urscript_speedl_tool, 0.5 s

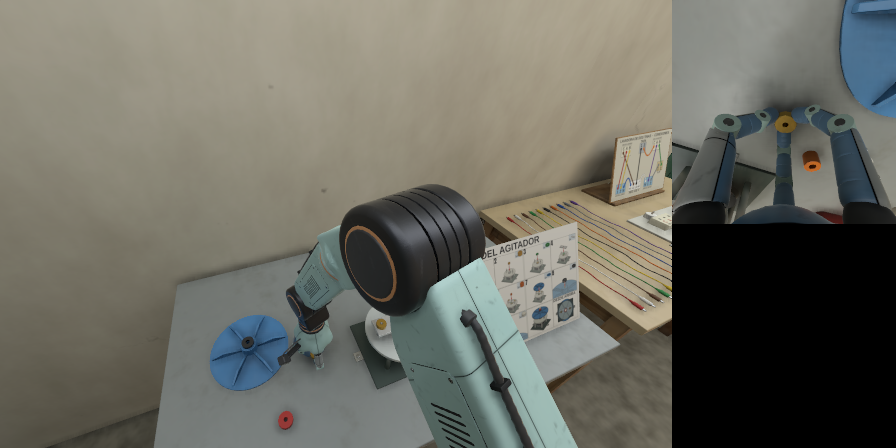R -56 704 344, 0 100 1, -32 -1 95, 19, tips 0 -16 146, 15 10 145, -16 9 146. Base. Camera 721, 0 61 79, 100 0 0

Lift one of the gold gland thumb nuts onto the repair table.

speedl(in_tool([0.000, 0.000, 0.005, 0.00, 0.00, 0.00]), a=5)
rq_move(246)
set_thumb([0.000, -0.025, 0.013])
set_index([0.033, 0.018, 0.020])
set_middle([-0.033, 0.021, 0.021])
set_base([0.000, 0.000, 0.000])
